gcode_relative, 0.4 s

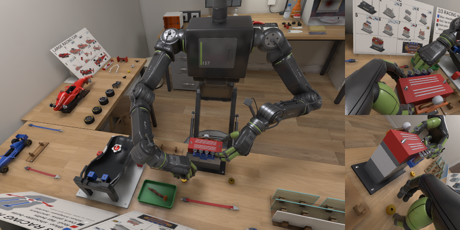R 558 -87 48, 4 13 -99, -35 93 11, 31, tips 15 24 124, 23 70 125, 6 70 125, -10 40 66, -21 39 60. L 464 46 123, -4 -77 -64, -100 5 0, 50, tips 14 -14 124, 24 -79 125, 6 -79 125, -10 -43 56, -22 -42 51. Base. Camera 950 29 751, -70 -23 -68, -22 97 -10

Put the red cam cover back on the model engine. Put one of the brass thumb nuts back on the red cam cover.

T1 G91 G1 X-0.4 Y-0.1 Z-1.3 A0.0 B0.0 C0.0 S31.4
T2 G91 G1 X0.2 Y-0.4 Z0.1 A0.4 B0.0 C0.1 S59.4
T2 M100 (thumb) -3.0 33.5 6.1
T2 M100 (index) 1.4 -21.2 2.0
T2 M100 (middle) 1.1 -18.9 3.1
